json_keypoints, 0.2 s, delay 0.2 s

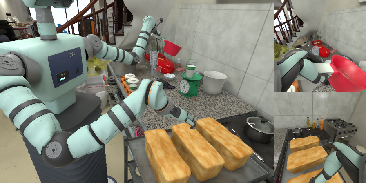R 564 -7 359, -8 59 -80, 98 -8 -16, 81, tips 13 -23 96, 18 101 97, 3 101 98. L 315 780 519, 61 29 -74, 49 -87 6, 26, tips 13 -18 105, 18 -57 105, 3 -57 105. Base. Camera 577 -516 731, -29 83 -47, 94 34 3
{"right": {"points": [573.1, -77.6, 455.2, 514.2, -2.6, 366.7, 613.2, -10.8, 351.0], "thumb": [12.6, -22.6, 96.2], "index": [17.9, 101.3, 96.6], "middle": [3.2, 101.4, 98.5]}, "left": {"points": [241.8, 745.0, 607.9, 326.1, 760.2, 520.8, 303.4, 800.5, 518.1], "thumb": [13.2, -18.3, 104.6], "index": [17.5, -57.2, 105.4], "middle": [3.1, -57.4, 105.3]}, "base": [0.0, 0.0, 0.000]}

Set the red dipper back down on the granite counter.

{"right": {"points": [571.7, -79.0, 455.8, 513.0, -3.9, 367.3, 612.1, -12.3, 351.7], "thumb": [12.4, -22.9, 96.3], "index": [17.9, 101.3, 96.8], "middle": [3.3, 101.1, 98.7]}, "left": {"points": [240.4, 743.5, 609.1, 321.4, 765.1, 521.8, 305.9, 792.6, 520.0], "thumb": [15.6, -37.3, 99.6], "index": [17.3, -45.2, 102.2], "middle": [3.4, -52.7, 103.9]}, "base": [10.6, -80.1, -0.059]}
